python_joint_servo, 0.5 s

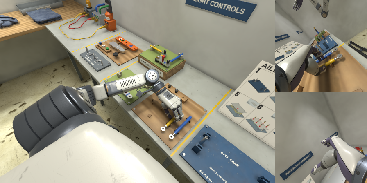R joints 32 54 23 137 28 -89 92, 478 -427 529, 94 20 -26, 29 -89 36, 96, tips 15 -12 123, 21 106 124, 4 106 125, -13 107 122, -28 104 102. L joints 13 46 -22 99 108 -71 -77, 429 176 42, 0 -45 -89, -1 89 -45, 26, tips 15 -26 124, 24 -68 125, 6 -67 125, -10 -40 66, -22 -39 60. Torso joints 765. Base. Head 49 50. Camera 100 58 605, 42 49 -77, 76 -65 0
right.servo_j([0.567, 0.935, 0.401, 2.392, 0.488, -1.559, 1.600])
right.gripper.move(0.096)
right.move_thumb(0.015, -0.012, 0.123)
right.move_index(0.021, 0.106, 0.124)
right.move_middle(0.004, 0.106, 0.125)
right.move_ring(-0.013, 0.107, 0.122)
right.move_little(-0.028, 0.104, 0.102)
left.servo_j([0.223, 0.801, -0.388, 1.733, 1.890, -1.247, -1.342])
left.gripper.move(0.026)
left.move_thumb(0.015, -0.026, 0.124)
left.move_index(0.024, -0.068, 0.125)
left.move_middle(0.006, -0.067, 0.125)
left.move_ring(-0.010, -0.040, 0.066)
left.move_little(-0.022, -0.039, 0.060)
torso.move(0.765)
base.move(0.000, 0.000, 0.000)
head.move(0.857, 0.874)

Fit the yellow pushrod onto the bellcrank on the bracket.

left.servo_j([0.213, 0.782, -0.396, 1.697, 1.881, -1.246, -1.383])
left.gripper.move(0.012)
left.move_thumb(0.015, -0.033, 0.124)
left.move_index(0.024, -0.060, 0.125)
left.move_middle(0.006, -0.058, 0.125)
left.move_ring(-0.011, -0.040, 0.066)
left.move_little(-0.021, -0.040, 0.059)
head.move(0.856, 0.874)
